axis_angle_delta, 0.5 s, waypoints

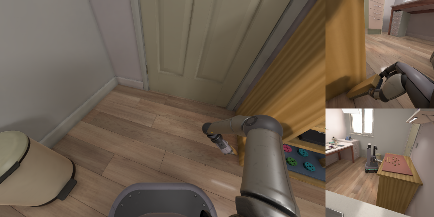R 403 -401 133, 15 -66 -73, -98 -22 0, 17, tips 13 18 105, 12 57 105, 6 37 53, -8 35 47. Base. Head 0 48. Camera 130 -1 798, 67 0 -74, 0 -100 0

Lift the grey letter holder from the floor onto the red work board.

position: -0.8 3.8 4.5; rotation: -0.97 -0.24 -0.01 0.1; gripper: 0.2; thumb: 0.1 1.7 -0.4; index: 0.3 -1.5 -0.4; middle: 0.0 0.0 0.0; ring: 0.0 0.0 0.0
base: 0.0 0.0 0.0
